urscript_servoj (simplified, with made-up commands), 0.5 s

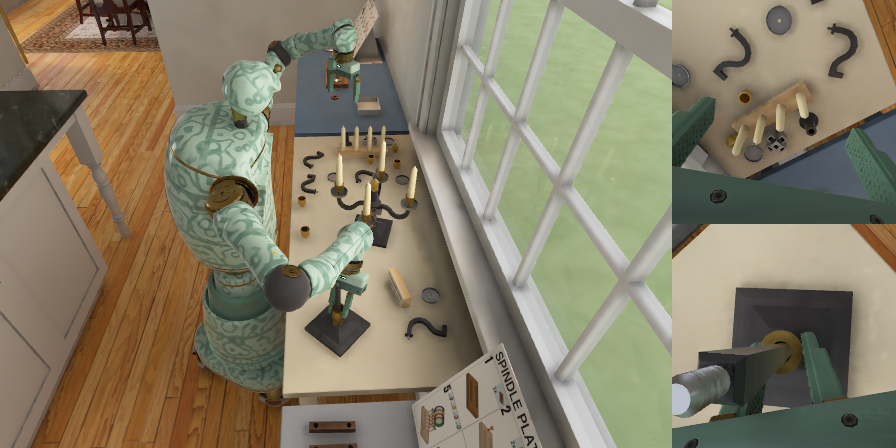R joints 114 65 -121 128 -140 125 136, 347 -372 76, -22 -41 -89, -89 46 0, 29. L joints 151 72 -111 107 -125 146 23, 396 395 323, -1 -1 -100, -71 70 0, 110. Torso joints 269. Base. Camera 310 -1061 1023, 3 74 -68, 100 -4 0
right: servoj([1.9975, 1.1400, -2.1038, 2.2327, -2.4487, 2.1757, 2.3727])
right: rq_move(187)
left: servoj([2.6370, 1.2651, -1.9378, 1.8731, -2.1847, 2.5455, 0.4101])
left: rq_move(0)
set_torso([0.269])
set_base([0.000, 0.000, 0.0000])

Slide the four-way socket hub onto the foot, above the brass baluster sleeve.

right: servoj([2.0076, 1.1304, -2.0968, 2.2357, -2.4395, 2.1904, 2.3721])
right: rq_move(148)
left: servoj([2.6435, 1.2868, -1.9511, 1.8770, -2.2026, 2.5494, 0.3924])
set_base([0.000, 0.000, 0.0004])
